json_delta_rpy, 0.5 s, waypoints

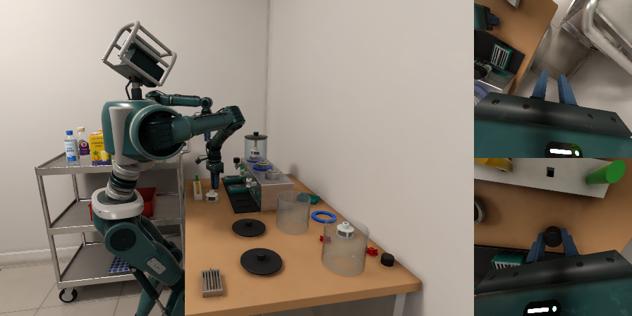R 394 90 20, 0 0 -100, -1 100 0, 31. L 458 314 212, -1 0 -100, 1 100 0, 22. Base. Camera -182 -1109 504, 49 83 -25, 86 -51 0

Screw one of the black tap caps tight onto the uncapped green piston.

{"right": {"position": {"x": 58.1, "y": -79.2, "z": 150.6}, "rotation": {"roll": -0.2, "pitch": 0.0, "yaw": 24.2}, "grip": 0.18}}
